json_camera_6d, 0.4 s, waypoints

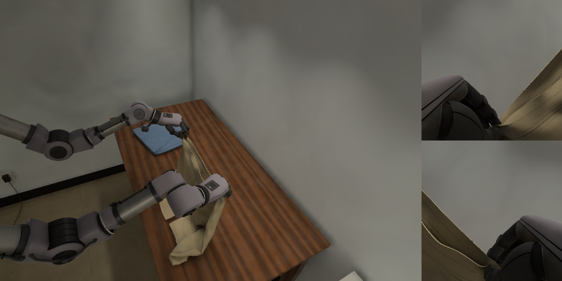R 25 184 872, 24 50 83, 62 -74 27, 0, tips 16 49 120, 22 61 126, 5 58 125, -11 53 122, -29 54 109. L -127 -17 1104, 38 69 62, -92 34 19, 0, tips 16 -47 121, 21 -58 125, 5 -57 125, -11 -51 122, -29 -53 109. Base. Camera 1015, 4 -77 -64
{"right": {"position": [0.025, 0.184, 0.872], "rotation": [-0.747, -0.451, 0.488, 0.620, -0.737, 0.268], "gripper": 0.000, "thumb": [0.016, 0.049, 0.120], "index": [0.022, 0.061, 0.126], "middle": [0.005, 0.058, 0.125], "ring": [-0.011, 0.053, 0.122], "little": [-0.029, 0.054, 0.109]}, "left": {"position": [-0.127, -0.017, 1.104], "rotation": [0.075, 0.642, -0.763, -0.921, 0.337, 0.193], "gripper": 0.000, "thumb": [0.016, -0.047, 0.121], "index": [0.021, -0.058, 0.125], "middle": [0.005, -0.057, 0.125], "ring": [-0.011, -0.051, 0.122], "little": [-0.029, -0.053, 0.109]}, "base": [0.000, 0.000, 0.000]}

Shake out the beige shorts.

{"right": {"position": [0.054, 0.202, 0.905], "rotation": [-0.746, -0.451, 0.490, 0.620, -0.739, 0.265], "gripper": 0.000, "thumb": [0.019, 0.068, 0.110], "index": [0.020, 0.041, 0.118], "middle": [0.005, 0.048, 0.121], "ring": [-0.011, 0.053, 0.122], "little": [-0.030, 0.054, 0.109]}, "left": {"position": [-0.099, 0.000, 1.137], "rotation": [0.075, 0.642, -0.763, -0.921, 0.337, 0.193], "gripper": 0.000, "thumb": [0.019, -0.069, 0.109], "index": [0.020, -0.040, 0.117], "middle": [0.005, -0.048, 0.121], "ring": [-0.011, -0.051, 0.122], "little": [-0.029, -0.052, 0.109]}, "base": [0.000, 0.000, 0.000]}
